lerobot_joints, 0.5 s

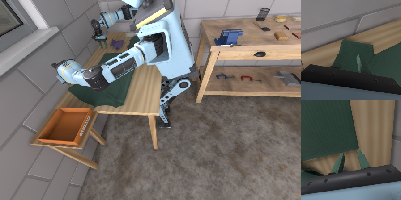R joints 112 32 -94 67 -91 84 -54, 623 -252 881, -1 0 -100, 100 -1 -1, 39. L joints 105 46 -86 76 -94 49 -5, 690 275 900, 48 -32 -82, -56 -83 0, 39. Torso joints 415. Base. Camera -24 893 1481, 13 -62 -77, -99 -11 -8
{"right_j1.pos": 111.7, "right_j2.pos": 32.2, "right_j3.pos": -93.6, "right_j4.pos": 67.3, "right_j5.pos": -90.6, "right_j6.pos": 83.5, "right_j7.pos": -54.4, "right_grip.pos": 35, "left_j1.pos": 105.1, "left_j2.pos": 45.6, "left_j3.pos": -86.2, "left_j4.pos": 75.8, "left_j5.pos": -93.8, "left_j6.pos": 49.4, "left_j7.pos": -4.7, "left_grip.pos": 36, "t1.pos": 415.4, "forward.pos": 0.0, "left.pos": 0.0, "turn_left.pos": 0.0}

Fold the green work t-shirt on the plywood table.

{"right_j1.pos": 109.6, "right_j2.pos": 29.1, "right_j3.pos": -93.9, "right_j4.pos": 61.8, "right_j5.pos": -91.2, "right_j6.pos": 81.7, "right_j7.pos": -56.5, "right_grip.pos": 35, "left_j1.pos": 101.8, "left_j2.pos": 39.7, "left_j3.pos": -85.2, "left_j4.pos": 63.8, "left_j5.pos": -91.2, "left_j6.pos": 47.1, "left_j7.pos": -11.8, "left_grip.pos": 36, "t1.pos": 415.4, "forward.pos": 0.1, "left.pos": 0.0, "turn_left.pos": 0.0}
